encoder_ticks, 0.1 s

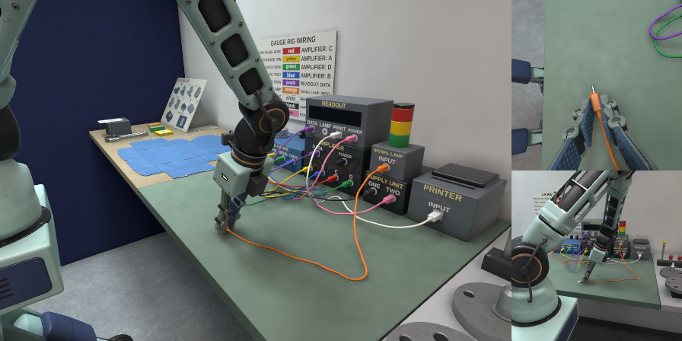R joints 57 42 46 119 -10 42 -110, 403 -30 25, -8 41 -91, 98 19 0, 12. Torso joints 305. Base. Camera 131 -537 355, 54 77 -35, 81 -58 -3
2702,2522,2566,3400,1935,2528,800,12,305,0,0,2048

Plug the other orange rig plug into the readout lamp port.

2707,2515,2572,3400,1940,2535,799,0,306,0,0,2048
